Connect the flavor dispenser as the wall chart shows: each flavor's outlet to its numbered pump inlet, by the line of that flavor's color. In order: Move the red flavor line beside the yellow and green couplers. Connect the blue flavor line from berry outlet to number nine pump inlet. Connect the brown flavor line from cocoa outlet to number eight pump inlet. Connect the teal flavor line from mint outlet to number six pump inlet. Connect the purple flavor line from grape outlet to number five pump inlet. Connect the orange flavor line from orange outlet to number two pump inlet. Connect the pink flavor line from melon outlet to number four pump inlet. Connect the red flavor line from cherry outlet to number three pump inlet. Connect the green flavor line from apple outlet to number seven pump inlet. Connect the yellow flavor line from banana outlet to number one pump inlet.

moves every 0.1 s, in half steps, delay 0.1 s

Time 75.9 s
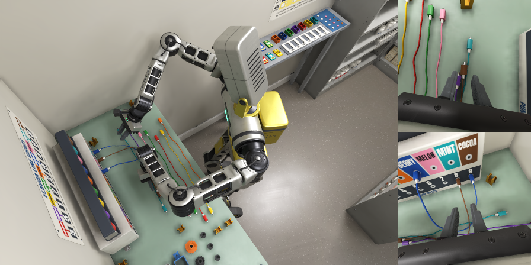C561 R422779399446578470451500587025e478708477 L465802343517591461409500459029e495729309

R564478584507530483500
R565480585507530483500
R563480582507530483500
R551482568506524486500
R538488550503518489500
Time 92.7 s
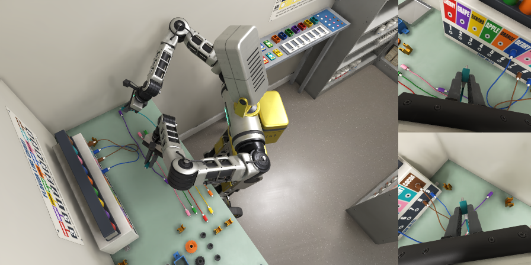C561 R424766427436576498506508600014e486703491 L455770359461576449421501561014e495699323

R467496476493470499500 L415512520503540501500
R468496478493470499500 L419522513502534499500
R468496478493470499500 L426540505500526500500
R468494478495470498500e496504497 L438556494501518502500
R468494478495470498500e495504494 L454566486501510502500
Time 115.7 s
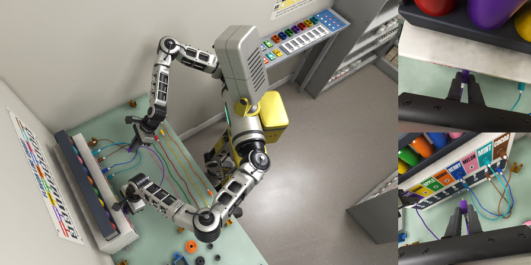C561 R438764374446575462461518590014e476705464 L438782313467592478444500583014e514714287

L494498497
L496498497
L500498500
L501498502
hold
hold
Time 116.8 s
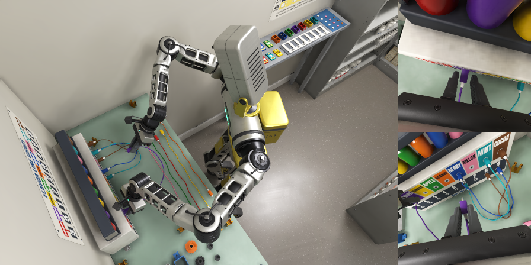C561 R438764374446575462461518590014e476705464 L438782313465591477444500583025e515714287

R499520469509488504500 L513474507
R498534445515482508500 L524458515
R493546431519480510500 L539446522
R489556431516482510500 L555452528500492500500e523468492
R481564447511486508500 L570466526498480501500
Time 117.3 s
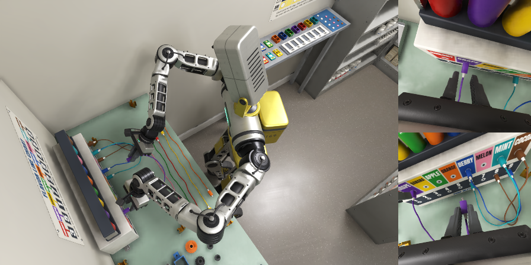C561 R438769365447576463452508587014e474708452 L442775316465591477444500583025e518710285

R473568462505492504500 L576484521498470501500
R470570473 L573498514498466501500
R468572478 L568506509498466501500
R466572479 L565508509496466502500
R467566481 L558506508496470502500
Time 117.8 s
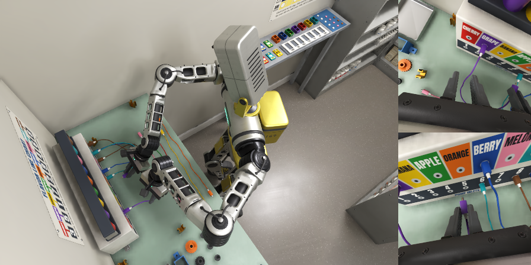C561 R431789353447577464444500583014e474721438 L462769321470590468425499567025e522706284

R467558484 L546506505498476501500
R467546488 L529504503500486500500
R469530492 L513502502499494498500
R476516497
L500500500
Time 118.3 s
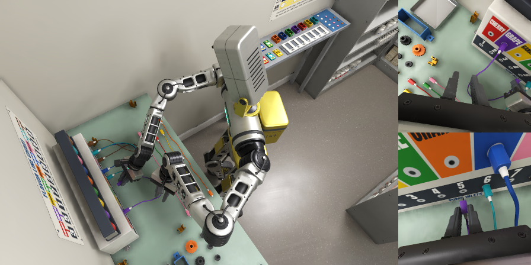C561 R423802349447577464444500583014e476733430 L472770323476589461415499552025e522706284

hold
R500500500
hold
hold
R491500496
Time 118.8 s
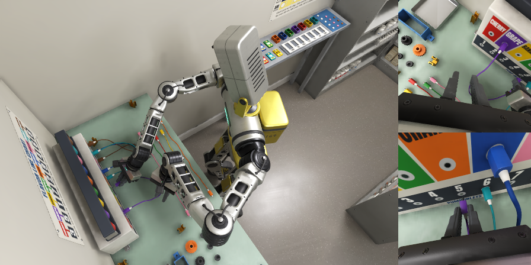C561 R420804348446576464444500583014e476734429 L472770323476589461415500552025e522706284

R484500490
R482500487
R482498487
R479498486
R476498485
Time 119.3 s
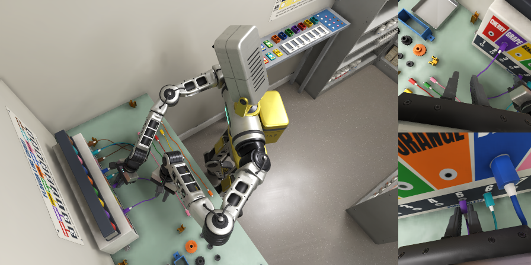C561 R417804346447577465444500583014e478736426 L473770323476589461415500552025e522706284

R480498488
hold
hold
R488498495
R492500497
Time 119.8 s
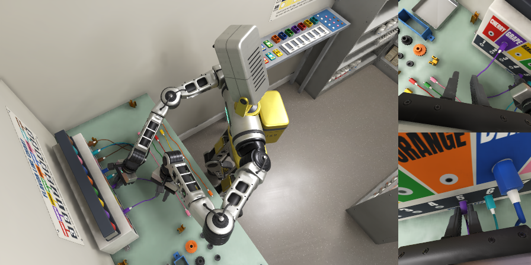C561 R416804346448578465445500583014e479737423 L473770323476589461415500552025e522706284

R497500499
R501500502
hold
R503500501
hold
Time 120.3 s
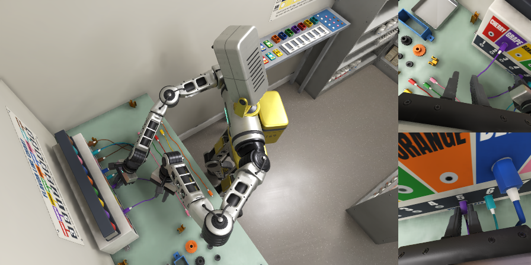C561 R416804346446576464444500583014e478736425 L472770322476589461415500552025e522706284

hold
hold
R501500502500500500511
hold
hold
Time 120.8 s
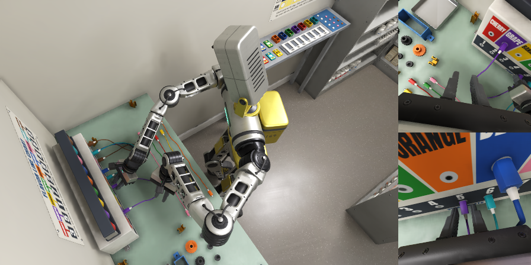C561 R417804346446576464445500583025e478737425 L472770323476589461415500552025e522706284

hold
L503502501500498500500
L514506506498492501500
L527512513498484501500
L541518517496474502500
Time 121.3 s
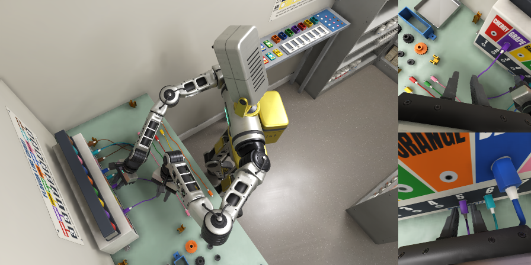C561 R417804346446576464444500583025e478736425 L474771323478589459412500548025e521706284

R503498501 L551524520495468503500e470496525
R514482506 L558526524495466503500
R528464515 L556524525494466501500
R545446526 L556524525494466501500
R559438535e484422556 L555526523494466501500
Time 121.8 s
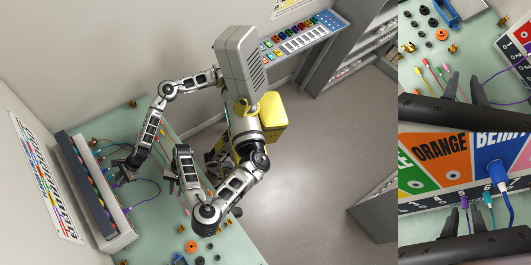C561 R421799348446576464445500583025e476732429 L488777329489586450402500521025e513706290

R565432538e490420555 L557524522494464501500
R568432543502502499500e495434555 L557524522493464499500
R561446556502514499500e499446550 L556526525493466499500
R553466567502526499500 L556526525495466498500
R540488572499534498500 L557524522495466498500
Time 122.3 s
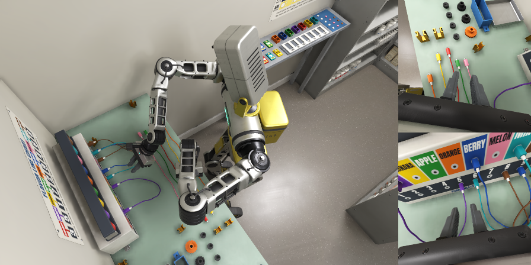C561 R436783359444576466448500585025e474714444 L502783335504583444400500492025e503710299

R527502569499536498500 L555526523495464498500
R520510568502538499500 L553528524495464498500
R517512568502540499500 L552532522495466498500
R517512568500540500500 L551540520495466498500
R519514567500538500500 L546548519494466497500e485540519
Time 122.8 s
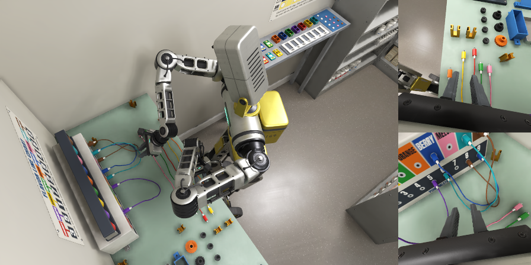C561 R444783380436576489483500598025e474710450 L518792342526579444409500458025e497718306

R519514567502538499500 L534548514495472496500
R519512567502538499500 L523542508499482498500
R519510567500538500500 L512524505500490500500
R519510567500538500500 L504508503
R519512567502538499500
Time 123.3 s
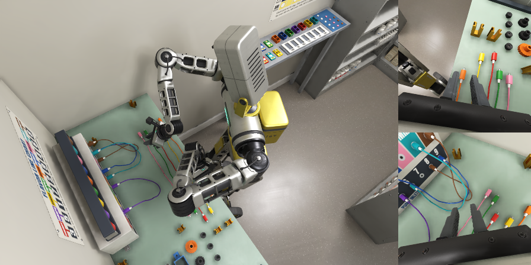C561 R450786398436576511518500598025e473711454 L525802345538577448419500441025e495728309

R519512567502538499500
R519512567500538500500
R517510568500538500500
R519512567500538500500
R519512567500538500500
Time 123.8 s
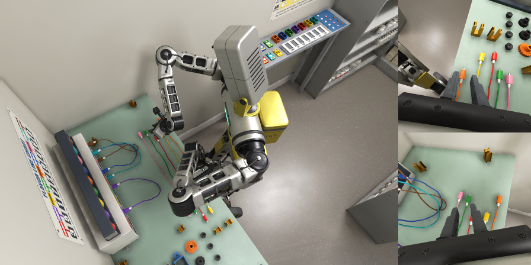C561 R455789416445577533551500586025e473714460 L525802345537577448419500441025e495728309

R521516566502538499500
R520520564502538499500
R522532559500538500500
R522542554500536500500
R519542544500530500500
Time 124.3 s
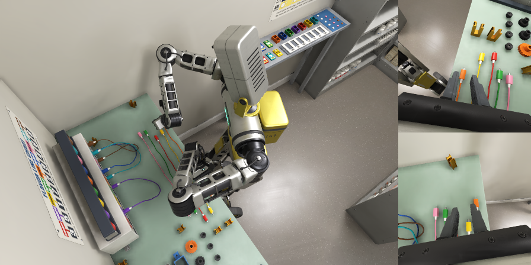C561 R460796433460577550578500563025e474719468 L525802345537577448419500441025e495728309

R514536531500522500500
R508520516500512500500
hold
R500500500
hold
R499504498 L500504500
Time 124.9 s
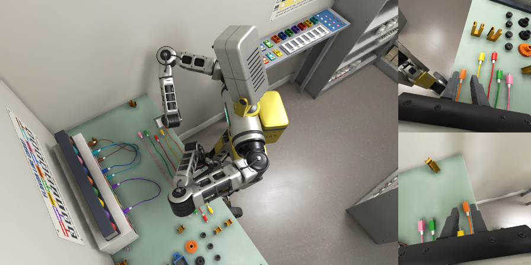C561 R463802439467577555586500551025e474724471 L525802345537577448419500441025e495728309

R496520502500496500500 L504520495500504500500
R495538507500492500500 L510538488500506500500
R494546510500492500500 L510546485499504498500
R493546508500494500500 L510546488500504500500
R496542505 L505540493
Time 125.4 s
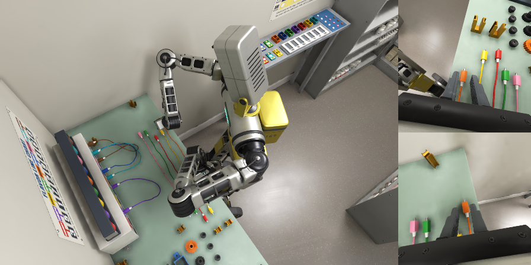C561 R462809440465577554584500555025e474728471 L527809343536576447417500444025e495732310

R497532504 L503532496
R498518501 L501520497
hold
R500500500
R500500500500500500475 L500500500500500500475
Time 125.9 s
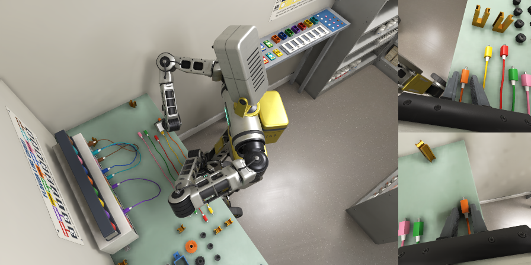C561 R461816441464577553583500556025e474732470 L527816341535577446417500445025e495737310

hold
hold
hold
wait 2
R502482499e499484498 L501482502
R502460499 L499460503
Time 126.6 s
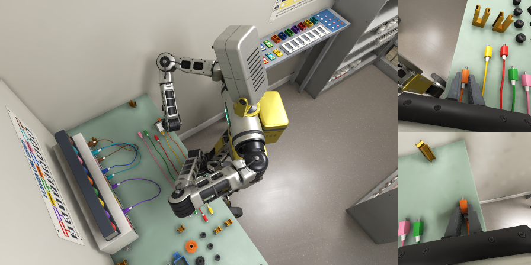C561 R461816441464577553583500556014e474732470 L527816341535577446417500445014e495737310

R503438496 L497440504
R503428492500498500500 L493428504499502498500
R490430481500488500500 L473422496499516498500
R474438468500478500500 L452424487500530500500
R467442463502472499500 L441426482500536500500
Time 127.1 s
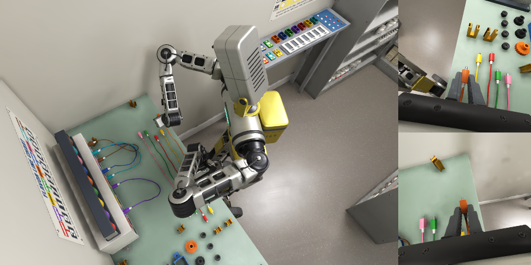C561 R461800438462577551580500559014e474721472 L525800342533577445414500449014e495726308

R468442460502470499500 L438428481497538499500e511430494
R468442460500470500500 L440434480497540499500e514420504
R469446462498470501500 L442444481498540501500e519426501
R471450459498470501500 L443456482500538500500e522440495
R475456457498468501500 L443466482500538500500e523444497
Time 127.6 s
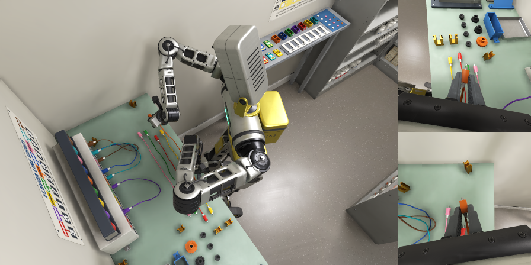C561 R452785428450577540562500579014e476711471 L509781337511577437402500482014e499707307

R478462453497470504500 L444476480500538500500e523456492
R479468452497470504500 L447484480500540500500
R482474448496470502500 L448490482500540500500
R484478448496470500500 L448494482500538500500
R486482448494470501500 L448496482500538500500
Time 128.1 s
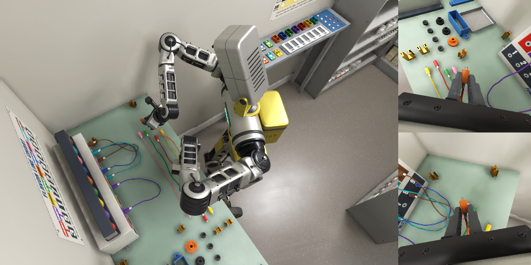C561 R446775415439576522537502593014e477705470 L494775332489577437402500518014e505698304

R487484446495470503500 L447498480501538502500
R489486445495470503500 L450498481501540502500e530510462
R489486445494470501500 L450496481500540500500
R490486447493470499500 L450496481500538500500
R490488447494470501500 L448496482500538500500e538516460
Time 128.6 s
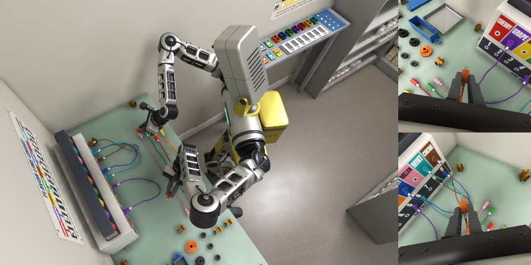C561 R443771401435576501510507599014e477704468 L480774326467577445415500552014e513699294

R491488444494472501500 L448498482500540500500e540536452
R491486444495472498500 L447502480500538500500e540542452
R489486445495470498500 L442516476501536502500e537548458
R488488447495470498500 L443536473501530502500e525544471
R490488447495470498500 L450554474500518500500e504540486
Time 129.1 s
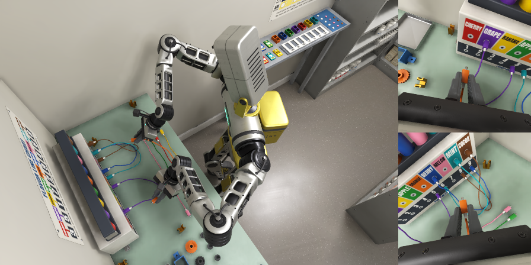C561 R440767386439576479482513598014e476704466 L465775321450577460438500578014e523707283

R491488448493472499500 L461566478500508500500e489546497
R492490459496478500500 L466572479e487552498
R494494471497484499500 L467574481
R497496486 L467570484
L465562489
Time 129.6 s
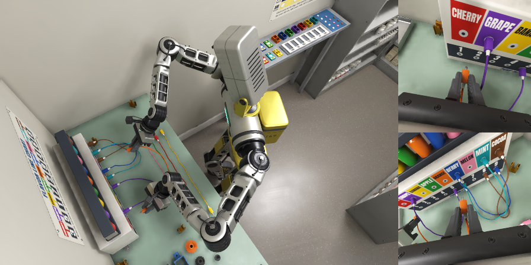C561 R438764374446575463461517591014e476706464 L454793315447577465444500583014e521719281

L464544501
R500500500 L465526511
L466514518
L470510516
L482506509
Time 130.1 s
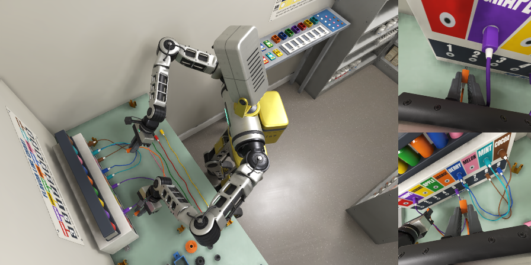C561 R438764373446575462461517590014e476706464 L444803315447577465444500583014e513725286

hold
hold
hold
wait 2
L493498495
L485498490498502501500
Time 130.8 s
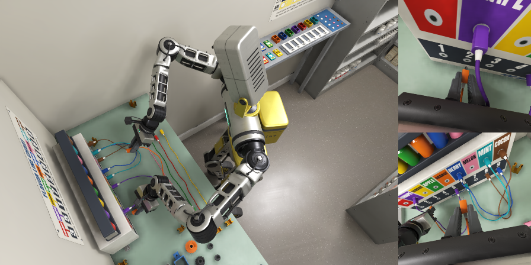C561 R438764373446575462461517590014e476706464 L442804316447577465444500583014e511725288

L483498489
L485500490
L485500490
L484498490
L482498487
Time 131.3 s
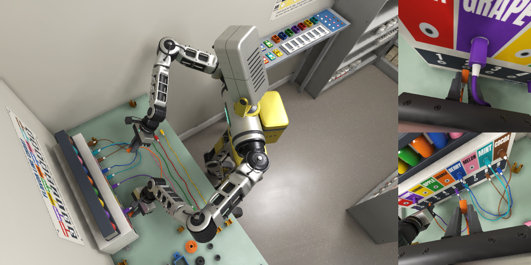C561 R438764373446575462461517590014e476706464 L439804314446577465445500584014e511725288

L479498486
L480498488
hold
hold
hold
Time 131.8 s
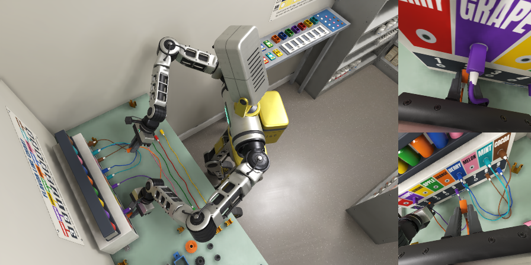C561 R438764373446575462461517590014e476706464 L438804313447577464445501584014e511725289

hold
L491498496
L494498497
L497500499
L501500502
L503500501502500499500
hold
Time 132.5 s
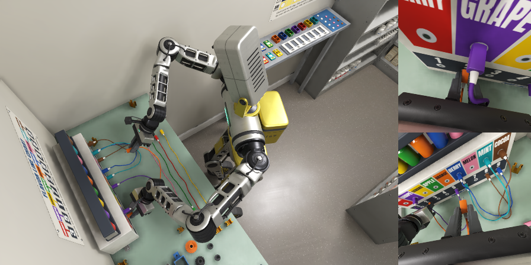C561 R438764373446575462461517590014e476706464 L438804313446576464445501584014e511725288

hold
L501500502502500499511
hold
hold
hold
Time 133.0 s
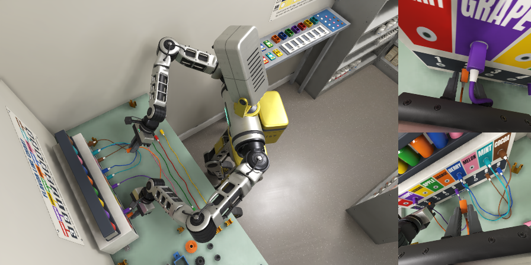C561 R438764373446575462461517590014e476706464 L438804313446576464445500584025e511725288

R496506488503496501500 L508490503
R490514467509490504500 L522474504
R483526446514484506500 L541456510
R474534430516480510500 L559442518e528464481
R468540431515482510500 L569432525
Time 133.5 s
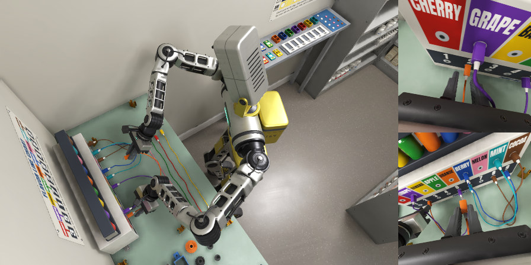C561 R435768365447577463452509587014e475707456 L444797315446577465445500584025e514723286

R464544440511486508500 L575428526
R460546453506492503500 L578432520503492496500
R458546463 L578438507504480491500
R460540471 L571450492507472487500
R464526478 L559462483510468485500
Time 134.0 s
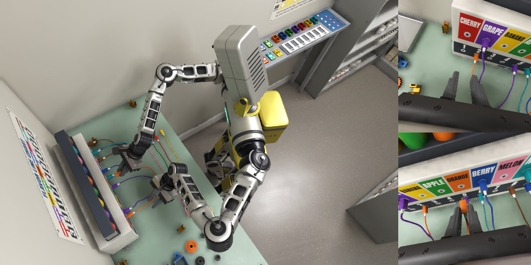C561 R425780351447577464445500583014e474717438 L464779319452579462438500578025e524714280

R475512486 L551470478513464486500
R489504492 L548474475514464488500
L542478476512468489500
L533482481509476491500
L521488489506484495500
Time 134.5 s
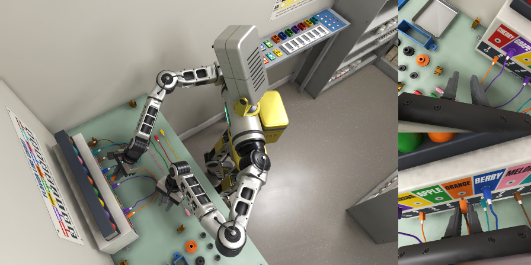C561 R421783348447577464445501583014e475722433 L476772314471587461419499558025e532712277

L509496495
hold
hold
L500500500
R495500498501498502500
R487500493
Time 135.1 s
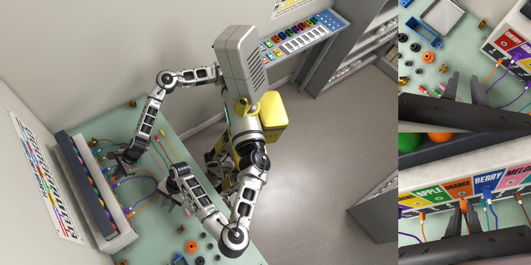C561 R421783348447577464445501583014e475722433 L479770312476589461415500552025e534712276

R484500490
R483498489
R483498489
R479498486499500503500
R479500486
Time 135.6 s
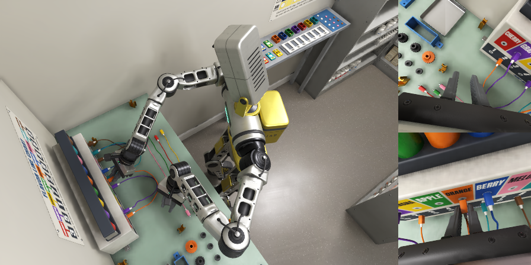C561 R418783347447577465444500583014e476724429 L479770312476589461415500553025e534712276

R484500490
hold
hold
R491500496
R495500498
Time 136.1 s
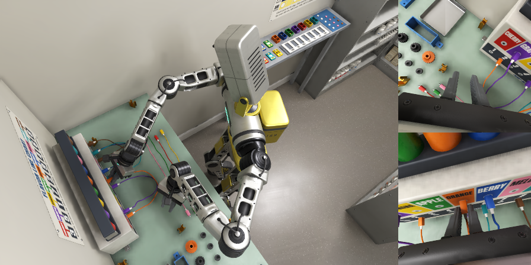C561 R417783346447578465444499583014e477724428 L479770313476589461415500553025e534712276

R498500501
R501500502
hold
R501500502
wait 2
R501500502500500500511
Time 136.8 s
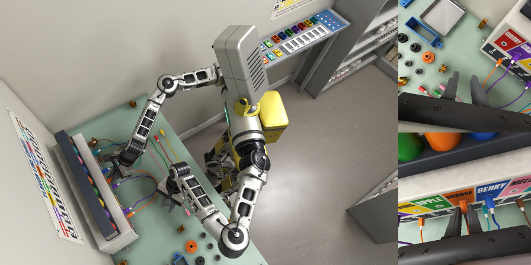C561 R417783346446576464444500583014e476724429 L479770312476589461415500552025e534712276

hold
hold
hold
R507490505 L503504501498494501500
R520474512 L506512503498486501500
